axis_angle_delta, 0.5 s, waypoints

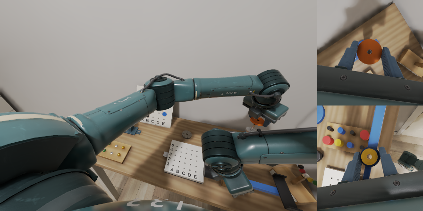R 349 -61 114, 33 -40 -86, -77 -64 0, 35. L 605 -96 165, 43 -25 -87, -51 -86 0, 46. Base. Head 33 39. Camera 101 47 513, 65 42 -63, 55 -84 0

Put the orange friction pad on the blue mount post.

right position: 0.0 0.0 0.1; rotation: -0.51 -0.85 0.14 0.1; gripper: 2.5
left position: 0.0 0.0 -1.2; gripper: 3.7
base: 0.0 0.0 0.0
head: -0.1 0.0
